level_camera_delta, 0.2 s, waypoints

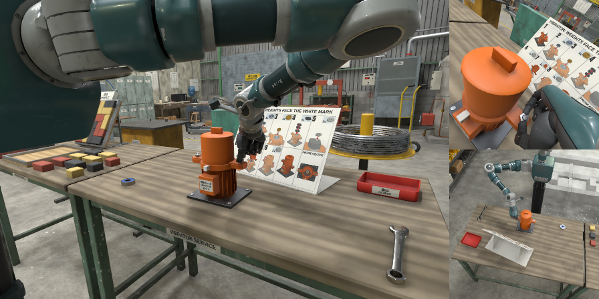R 41 216 731, -20 98 6, 27 0 96, 4, tips 18 32 107, 18 58 109, 7 43 65, -10 41 58, -22 41 52. Base. Camera 1190, -1 23 97, 100 4 0

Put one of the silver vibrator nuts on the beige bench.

R500495501500500500496t501508495i502489494m500500499r499501499l500500499 B500500500
